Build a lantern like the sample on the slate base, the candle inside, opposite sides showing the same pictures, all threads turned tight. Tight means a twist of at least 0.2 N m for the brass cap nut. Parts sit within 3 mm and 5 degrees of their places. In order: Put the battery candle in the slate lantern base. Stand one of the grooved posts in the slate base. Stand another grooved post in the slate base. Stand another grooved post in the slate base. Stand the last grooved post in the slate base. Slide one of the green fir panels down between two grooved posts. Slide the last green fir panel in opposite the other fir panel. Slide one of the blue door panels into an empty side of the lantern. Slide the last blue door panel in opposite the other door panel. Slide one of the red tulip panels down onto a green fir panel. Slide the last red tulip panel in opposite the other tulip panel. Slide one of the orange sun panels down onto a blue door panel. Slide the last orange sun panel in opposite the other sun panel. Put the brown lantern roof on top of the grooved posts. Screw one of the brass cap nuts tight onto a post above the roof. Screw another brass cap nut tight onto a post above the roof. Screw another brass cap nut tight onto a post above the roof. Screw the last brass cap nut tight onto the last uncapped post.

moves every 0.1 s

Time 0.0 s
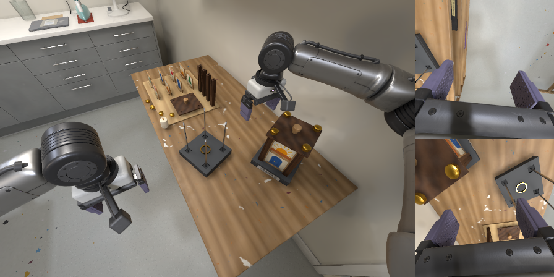C551 R539592350500600500412500453094e611557313 L449599285500600500412500453094e386563233 E472552

hold
R497500493
R492500483
R485500471
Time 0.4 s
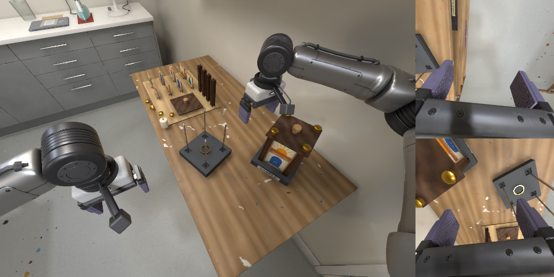C551 R537592346500600500412500453094e611557313 L449599285500600500412500453094e386563233 E472552

R481500462
R478500458
R478500457
R481500462e490494504
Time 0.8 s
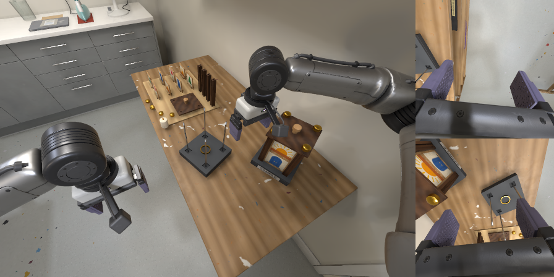C551 R528592328500600500412500453094e609556314 L449599285500600500412500453094e386563233 E472552

R485500470e492493503
R491500481
hold
hold
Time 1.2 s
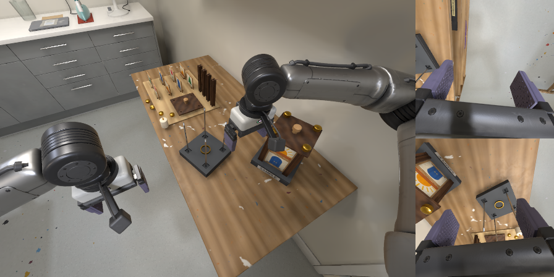C551 R525592322500600500412500453094e606554315 L449599285500600500412500453094e386563233 E472552

hold
hold
hold
hold
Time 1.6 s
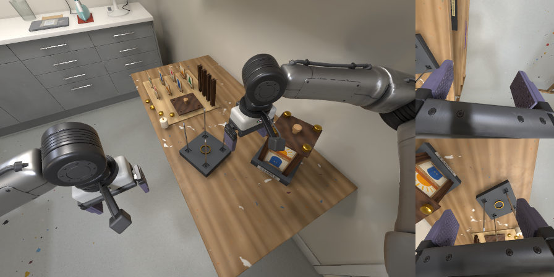C551 R525592322500600500412500453094e606554315 L449599285500600500412500453094e386563233 E472552

Re500496500 Le500498500
R499501500e500494501 L500501500e499496500
Re500493501 Le499495500
R500501500e501494501 Le499496500
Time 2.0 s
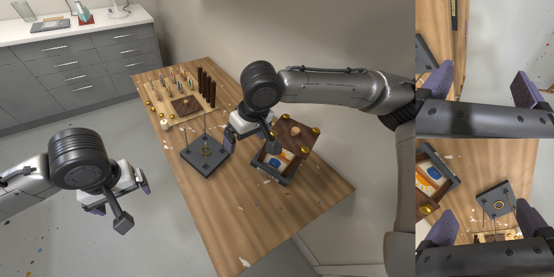C551 R527593321500600500411500454094e608553313 L450601284500600500411500454094e386563234 E472552

Re501494500 Le499495500
Re501492501 Le499494500
Re501491501 Le499493500
Re500489501 Le499492500
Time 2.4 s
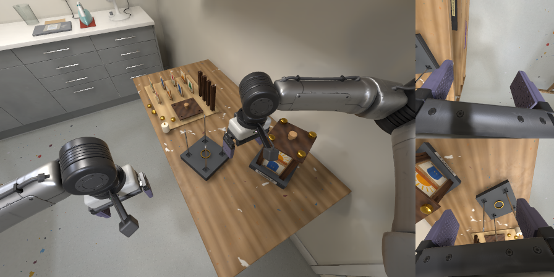C552 R530601321500600500412500453094e611558314 L453609283500600500412500453094e390569232 E472552

R500502500e500489501 Le499492500
R500501500e500488501 Le500491500
Re500488501 Le500490500
Re500488501 Le500492500
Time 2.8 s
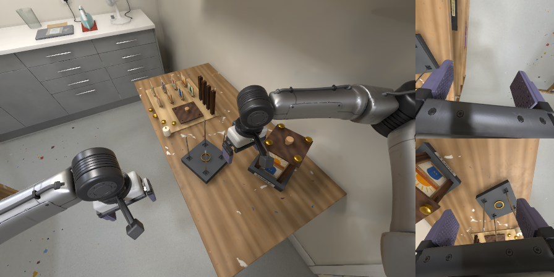C551 R524608322500600500411500454094e605560315 L447616285500600500411500454094e384572234 E472552

Re500488501 Le500492500
Re500489501 Le500492500
Re500490501 Le500492500
Re499491501 Le500492499
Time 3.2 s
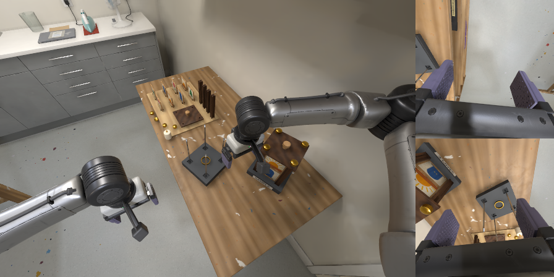C552 R527619324500600500412500453094e608566318 L450627286500600500412500453094e387579235 E472552

Re499490501 Le501492500
Re499490501 Le501493500
Re499490501 Le501493500
Re499490501 Le501492499
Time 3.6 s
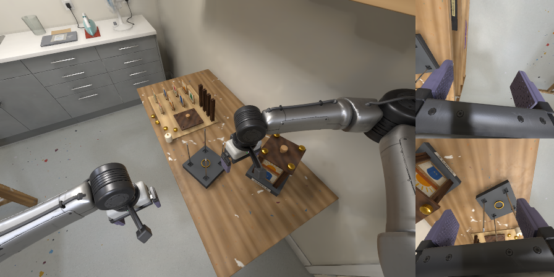C552 R522623324500600500412500453094e603566318 L446630286500600500412500453094e383580234 E472552

Re498488501 Le501491499
Re498487501 Le501490499
Re498487501 Le502490500
Re498488501 Le502490500
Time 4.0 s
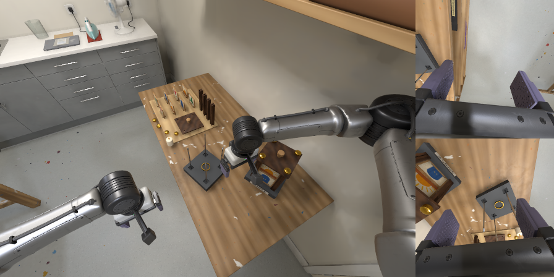C552 R530629320500600500412500453094e610567316 L453636283500600500412500453094e391582230 E472552

Re498488501 Le502491499
Re497487501 Le502490499
R500499500e497486501 Le502488499
Re497487501 L500500500e502489500
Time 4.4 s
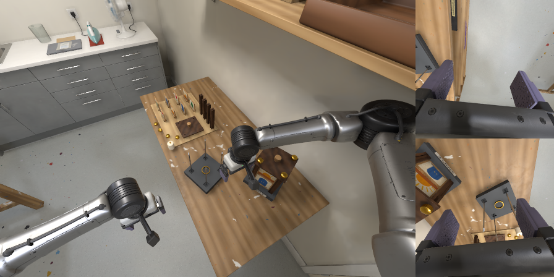C551 R526641322500600500412500453094e605574318 L449649284500600500412500453094e388590232 E472552

Re497489501 Le502491500
Re498491501 Le502493499
Re498492501 L500499500e502493499
Le501495499
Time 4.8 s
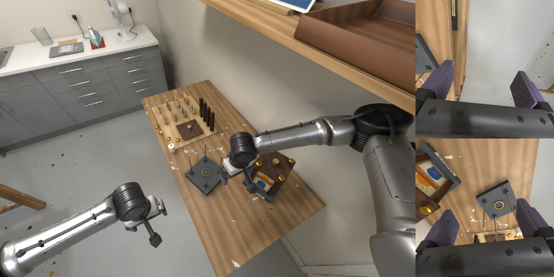C552 R527647322500600500411500454094e605576318 L451655285500600500411500453094e390592233 E472552

Re499495500 Le501496500
R500499500 L500499500
Re499497500 Le500497500
hold
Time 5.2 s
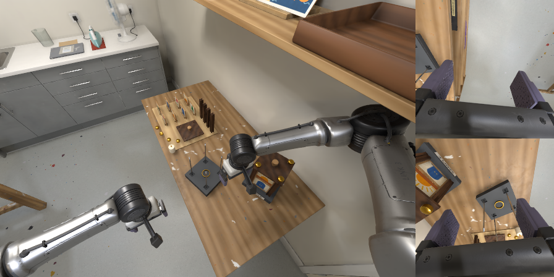C553 R530651320500600500411500454094e607578316 L453659284500600500411500454094e392595232 E472552

hold
hold
hold
hold
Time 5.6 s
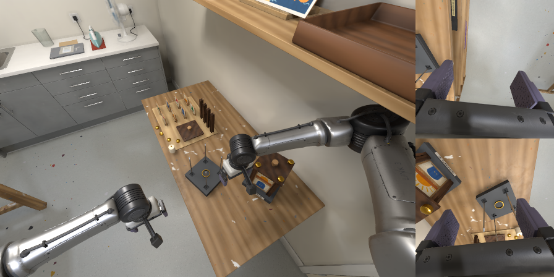C553 R530651320500600500411500454094e607578316 L453659284500600500411500454094e392595232 E472552

B502500498
B504500496
B504500495
B503500496
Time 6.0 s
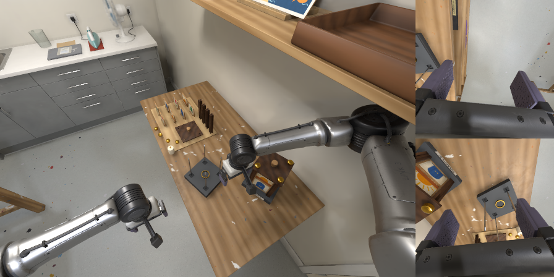C553 R530651321500600500411500454094e607578316 L453659284500600500411500454094e392595232 E472552

hold
hold
hold
hold
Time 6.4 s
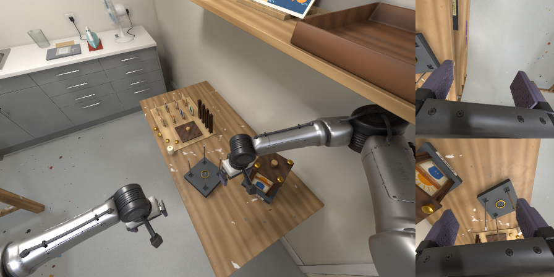C553 R530651320500600500411500454094e607578316 L453659284500600500411500454094e392595232 E472552

hold
hold
hold
hold
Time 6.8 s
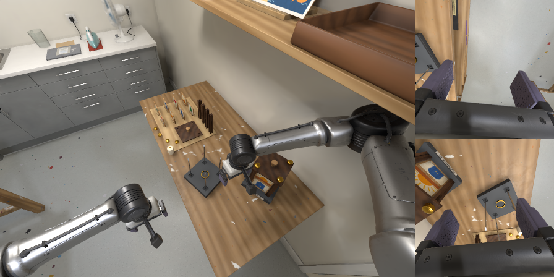C553 R530651320500600500411500454094e607578316 L453659284500600500411500454094e392595232 E472552

hold
hold
hold
hold
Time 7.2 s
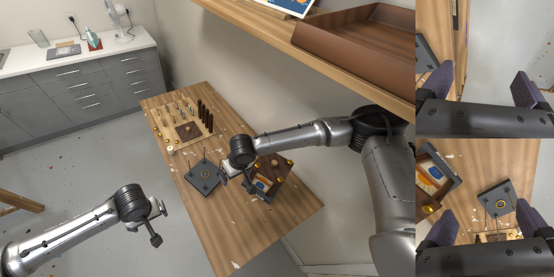C553 R530651320500600500411500454094e607578316 L453659284500600500411500454094e392595232 E472552

hold
hold
hold
hold
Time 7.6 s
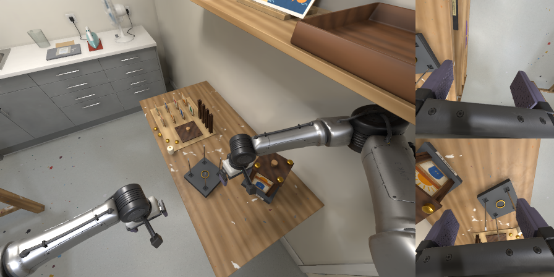C553 R530651320500600500411500454094e607578316 L453659284500600500411500454094e392595232 E472552

hold
hold
hold
Re504508498
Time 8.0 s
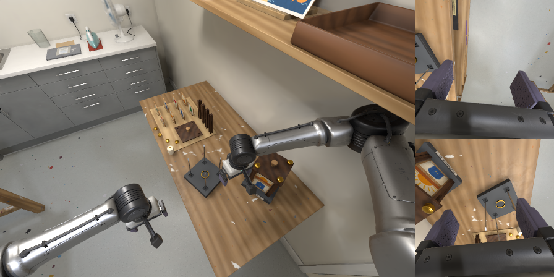C553 R530651320500600500411500454094e607578316 L453659284500600500411500454094e392595232 E472552

Re505518496
Re507524494
Re506523494
Re505521494
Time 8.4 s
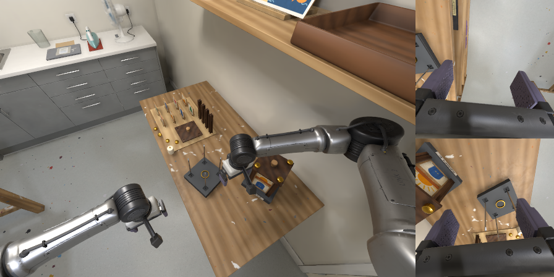C553 R530651320500600500411500454094e609587314 L453659284500600500411500454094e392595232 E472552

Re504524493
Re503523493
Re502523493
Re501522493
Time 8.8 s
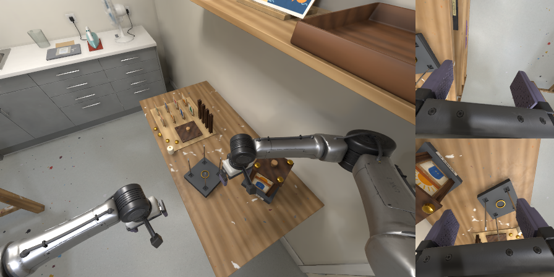C553 R530651320500600500411500454094e610596312 L453659284500600500411500454094e392595232 E472552

hold
hold
hold
hold
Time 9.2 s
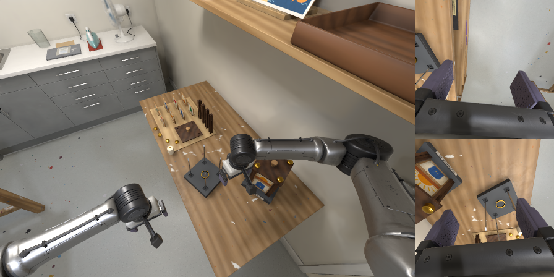C553 R530651320500600500411500454094e611599310 L453659284500600500411500454094e392595232 E472552

hold
B501500499
B503500496
B506500493
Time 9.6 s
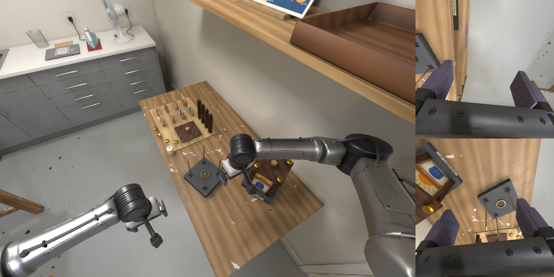C552 R525650322500600500412500453094e606598312 L449657285500600500412500453094e388594232 E472552

B509500490
B512500488
B515501485
B517501482
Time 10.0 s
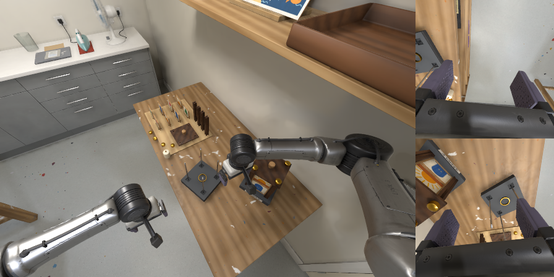C552 R526650321500600500411500454094e607598311 L450657285500600500411500454094e389594233 E472552

B520501479
B523501476
B526502473
B530503470
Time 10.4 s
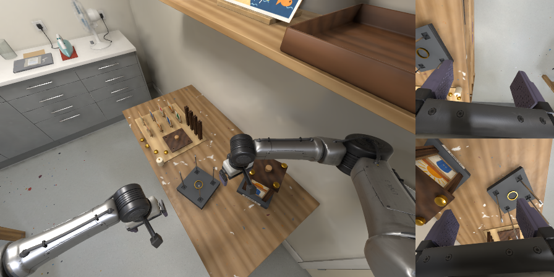C551 R525650323500600500410500456094e606598312 L448657288500600500410500456094e386594235 E472552

B533504468
B536505466
B538507464
B541508461
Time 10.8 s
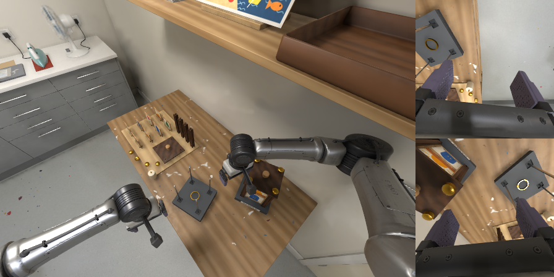C552 R527651323500600500411500455094e608599312 L450659287500600500411500454094e390595232 E472552

B545509459
B548512457
B550515455
B553517453
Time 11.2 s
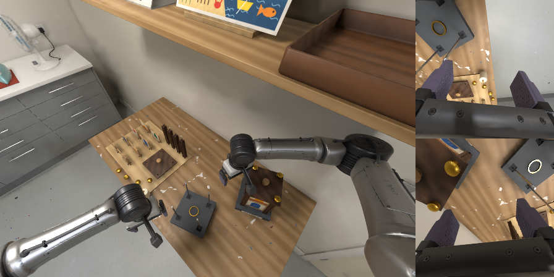C552 R527650323500600500411500454094e608598312 L450658286500600500411500454094e391594231 E472552

B556519451
B558522450
B559526449
B560530447
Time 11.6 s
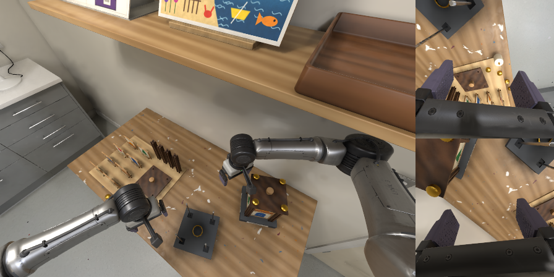C553 R531653321500600500412500453094e612601312 L455661284500600500412500453094e395597232 E472552

B562533445
B563536444
B563539444
B562543443
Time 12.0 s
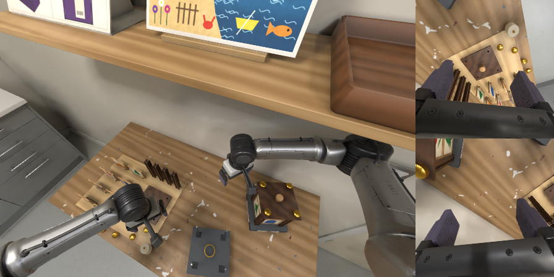C551 R523650324500600500412500453094e604598315 L447658287500600500412500453094e387594234 E472552

B562547442
B561550442
B560553442
B557555441
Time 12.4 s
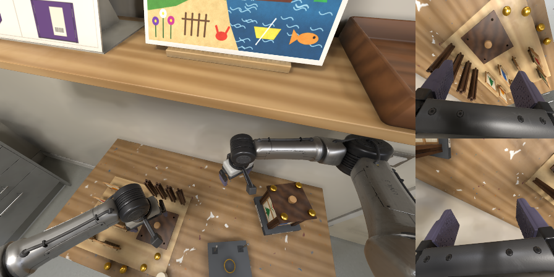C552 R524650322500600500411500455094e606598311 L446658286500600500411500455094e388594231 E472552

B555558441
B552560441
B549562441
B546563442
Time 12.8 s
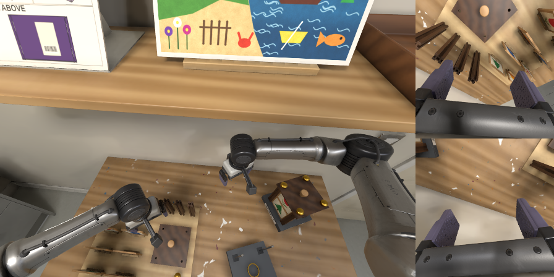C552 R524651318500600500410500456094e606599308 L446659284500600500410500456094e387595230 E472552

B543564443
B539564443
B535564444
B532564444
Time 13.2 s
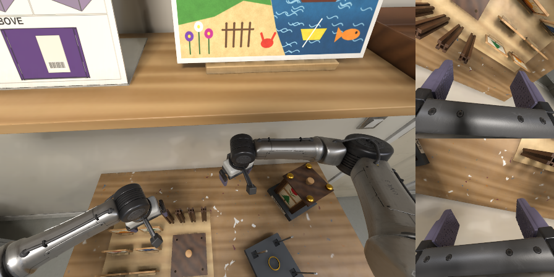C552 R528647323500600500412500453094e609595314 L451655286500600500412500453094e391591233 E472552

B528564446
B524562448
B521559449
B519557450
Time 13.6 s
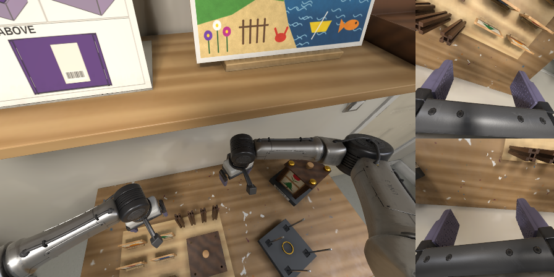C552 R526649322500600500411500454094e607596313 L449656285500600500411500454094e389593233 E472552

B515555452
B512553454
B510551456
B508548457
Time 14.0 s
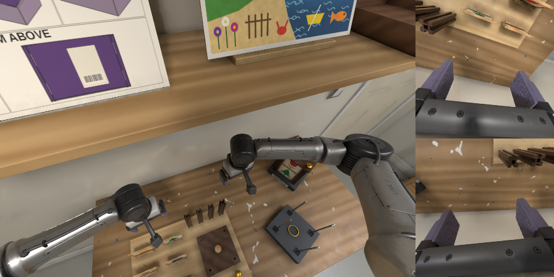C553 R523652321500600500411500454094e604600311 L447659284500600500411500454094e386596232 E472552

B506544460
B504541462
B503537465
B502534467
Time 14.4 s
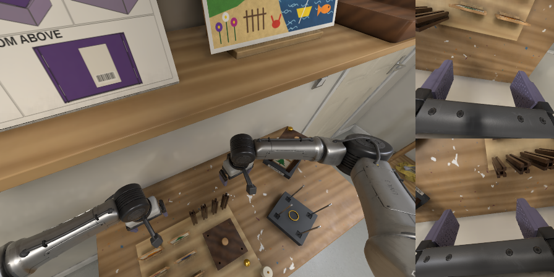C552 R527655320500600500410500456094e608602311 L450662285500600500410500456094e389599234 E472552

B500531469
B499528471
B500526474
B500523477
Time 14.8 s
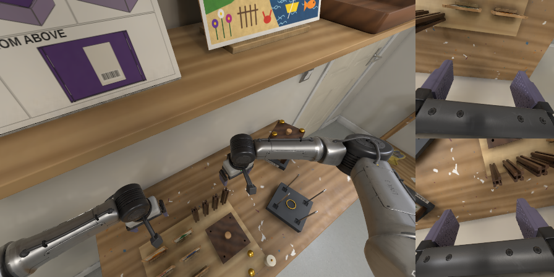C551 R527651322500600500412500453094e608599313 L451659284500600500412500453094e390595232 E472552

B499519480
B498516483
B498513486
B499510489
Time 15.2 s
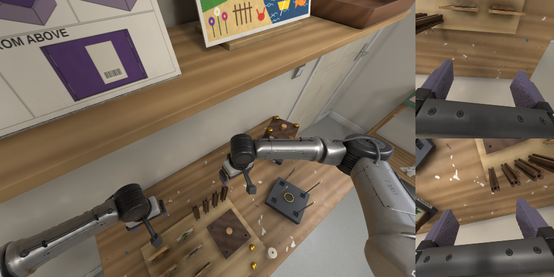C552 R523653320500600500412500453094e604600311 L446660282500600500412500453094e386597230 E472552

B500507491
B500505494
hold
hold
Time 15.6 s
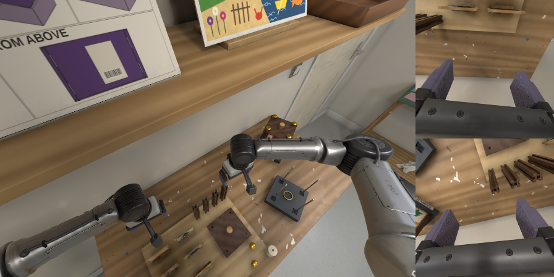C551 R525650322500600500411500454094e606598312 L448658285500600500411500454094e388594233 E472552

hold
E499500
E486507
E458520
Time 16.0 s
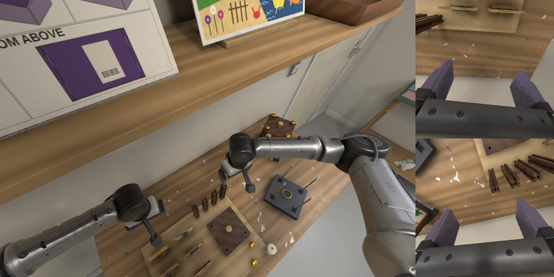C551 R524650322500600500412500453094e605598313 L448658285500600500412500453094e388594232 E471552

E424537
E397550
E388555
E400548
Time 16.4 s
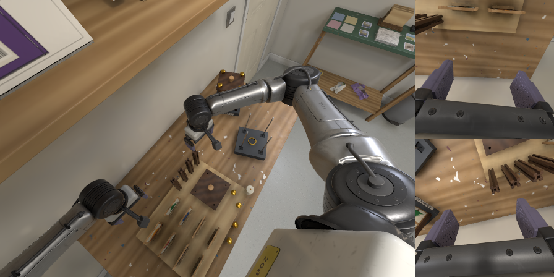C561 R494645325500600500434500425094e573592345 L435652263500600500434500425094e397589193 E451562

E432533
hold
hold
hold
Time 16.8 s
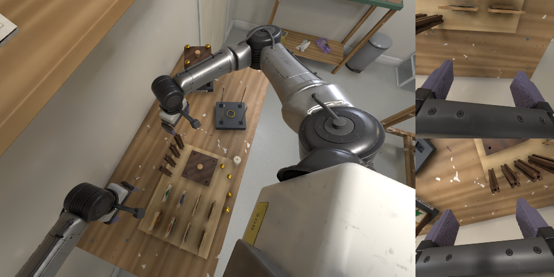C569 R472646325500600500453500412094e545594363 L429653251500600500453500412094e409590174 E438568

hold
hold
hold
L498500486
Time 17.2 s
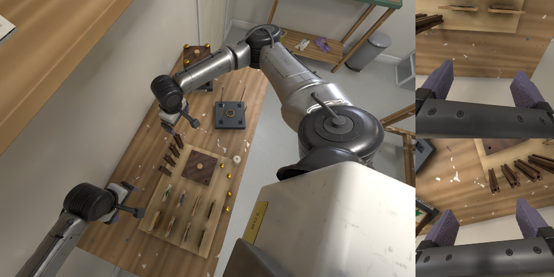C569 R472646325500600500453500412094e544593363 L429653251500600500453500412094e409590174 E438568

L496500471
L494499455
L494499449
L493498445
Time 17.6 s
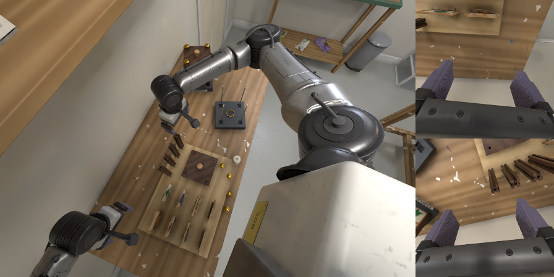C569 R472646325500600500453500412094e544593363 L427653232500600500453500412094e409588158 E438568

L493498445e509487445
L493497445
L493496445
L493496445
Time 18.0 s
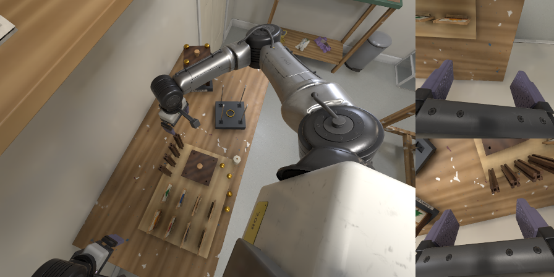C569 R472645325500600500453500412094e544593363 L424651212500600500453500412094e415583134 E438568

L493496445
L493496446
L493496445
L493496445
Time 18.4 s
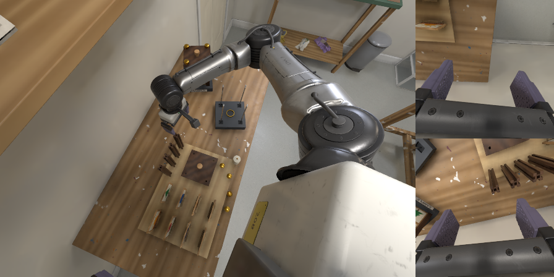C569 R472645325500600500453500412094e544593363 L421650187500600500453500412094e427578112 E438568

L492495445
L493496446
L493496445
L493497445
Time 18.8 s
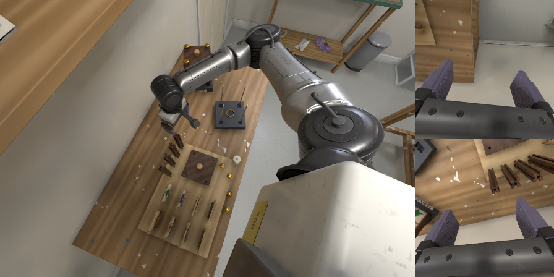C569 R472645325500600500453500412094e544593363 L418648164500600500453500412094e444572095 E438568

L493497445
L493498445
L493498448e536490481
L494499456e529494486
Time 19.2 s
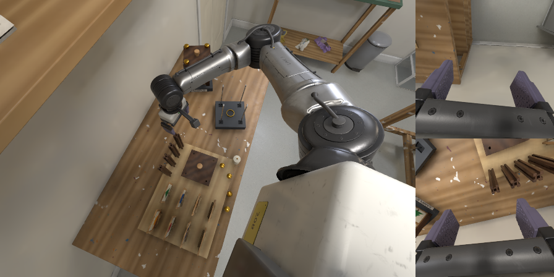C569 R472645325500600500453500412094e544593363 L415647142500600500453500412094e460567085 E438568

L495500467e520497490
L497500482
L499500493
hold
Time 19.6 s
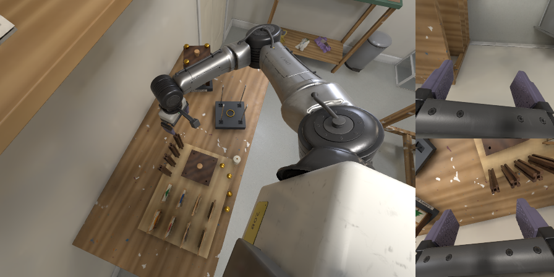C569 R472645325500600500453500412094e544593363 L414647135500600500453500412094e466566082 E438568

hold
R511501496500498500468
R524504492500495500500
R538512487500492500500
